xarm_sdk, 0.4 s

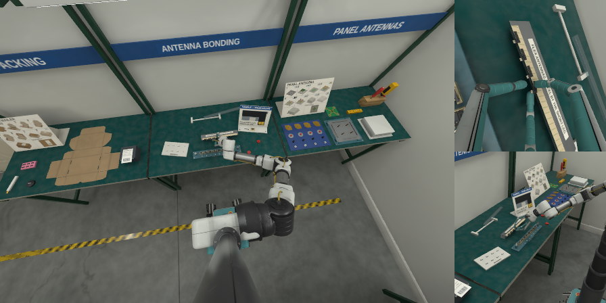R 678 -31 30, 62 23 -75, 60 -75 26, 16, tips 0 -14 199, 13 8 200, -12 7 199. Base. Camera 38 -16 1160, 41 -6 -91, -16 -99 0
arm.set_servo_cartesian([677.8, -30.6, 29.9, 160.7, -37.0, 50.7])
arm.set_gripper_position(77)
arm.move_thumb(0.0, -14.0, 199.2)
arm.move_index(12.5, 8.1, 199.7)
arm.move_middle(-12.2, 7.2, 199.4)
base.move(0.0, 0.0, 0.0)

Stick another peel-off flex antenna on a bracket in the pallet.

arm.set_servo_cartesian([675.2, -29.2, 32.1, 167.2, -38.2, 40.6])
arm.set_gripper_position(73)
arm.move_thumb(0.0, -14.3, 199.3)
arm.move_index(11.3, 7.0, 199.5)
base.move(-0.1, 0.0, 0.0)
